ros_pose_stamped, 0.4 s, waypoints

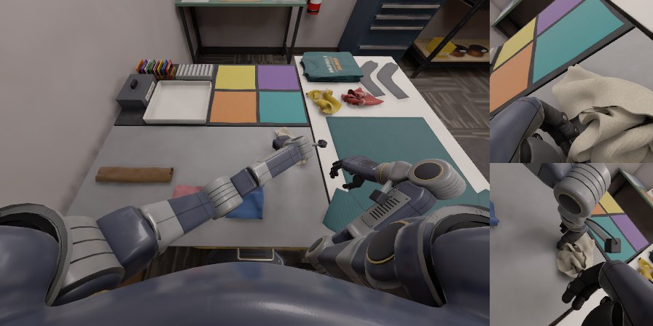R 335 -326 903, 0 0 -100, 87 50 0, 31, tips 15 24 124, 24 70 125, 6 70 125, -10 40 66, -21 39 59. L 530 -178 775, 1 0 -100, -98 -18 -1, 11, tips 15 -32 124, 24 -59 125, 6 -57 125, -10 -40 66, -22 -39 60. Base. Head 0 60. Camera 99 -2 1430, 50 0 -87, 0 -100 0
right_pose: {position: {x: 0.3345, y: -0.3263, z: 0.9032}, orientation: {x: -0.500, y: -0.866, z: 0.000, w: 0.001}}
right_gripper: {position: 0.0314}
right_thumb: {thumb_x: 0.0149, thumb_y: 0.0236, thumb_z: 0.1240}
right_index: {index_x: 0.0239, index_y: 0.0700, index_z: 0.1252}
right_middle: {middle_x: 0.0061, middle_y: 0.0700, middle_z: 0.1249}
right_ring: {ring_x: -0.0099, ring_y: 0.0401, ring_z: 0.0657}
right_little: {little_x: -0.0213, little_y: 0.0392, little_z: 0.0594}
left_pose: {position: {x: 0.5295, y: -0.1784, z: 0.7749}, orientation: {x: -0.767, y: 0.641, z: -0.004, w: 0.002}}
left_gripper: {position: 0.0112}
left_thumb: {thumb_x: 0.0154, thumb_y: -0.0318, thumb_z: 0.1242}
left_index: {index_x: 0.0240, index_y: -0.0586, index_z: 0.1252}
left_middle: {middle_x: 0.0061, middle_y: -0.0573, middle_z: 0.1251}
left_ring: {ring_x: -0.0098, ring_y: -0.0398, ring_z: 0.0664}
left_little: {little_x: -0.0216, little_y: -0.0394, little_z: 0.0597}
base: {forward: 0.0000, left: 0.0000, turn_left: 0.000}
head: {pan: 0.002, tilt: 1.048}

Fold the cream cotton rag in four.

right_pose: {position: {x: 0.3348, y: -0.3264, z: 0.9030}, orientation: {x: -0.499, y: -0.866, z: 0.000, w: 0.001}}
right_gripper: {position: 0.0312}
right_thumb: {thumb_x: 0.0151, thumb_y: 0.0235, thumb_z: 0.1240}
right_index: {index_x: 0.0239, index_y: 0.0701, index_z: 0.1252}
right_middle: {middle_x: 0.0061, middle_y: 0.0701, middle_z: 0.1249}
right_ring: {ring_x: -0.0099, ring_y: 0.0404, ring_z: 0.0655}
right_little: {little_x: -0.0208, little_y: 0.0394, little_z: 0.0594}
left_pose: {position: {x: 0.5288, y: -0.1775, z: 0.7715}, orientation: {x: -0.768, y: 0.641, z: -0.001, w: 0.001}}
left_gripper: {position: 0.0000}
left_thumb: {thumb_x: 0.0154, thumb_y: -0.0382, thumb_z: 0.1243}
left_index: {index_x: 0.0240, index_y: -0.0513, index_z: 0.1252}
left_middle: {middle_x: 0.0061, middle_y: -0.0498, middle_z: 0.1250}
left_ring: {ring_x: -0.0098, ring_y: -0.0403, ring_z: 0.0659}
left_little: {little_x: -0.0207, little_y: -0.0395, little_z: 0.0591}
base: {forward: -0.0001, left: 0.0000, turn_left: 0.000}
head: {pan: 0.004, tilt: 1.047}
